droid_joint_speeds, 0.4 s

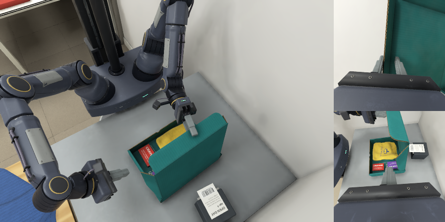R joints 24 39 28 61 8 85 -93, 563 -203 303, -2 71 -71, 100 3 0, 0. L joints -31 29 -12 122 10 -53 -108, 574 54 325, 97 -22 -5, -5 -1 -100, 31. Torso joints 475. Base. Camera 781 -181 985, -43 27 -86, 52 85 0

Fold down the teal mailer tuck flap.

[0.00, 0.00, 0.00, 0.00, 0.00, 0.00, 0.00, 0.97, -0.09, -0.16, -0.03, -0.06, 0.23, 0.44, -0.14, 0.72, 0.000, 0.000, 0.000, 0.000]
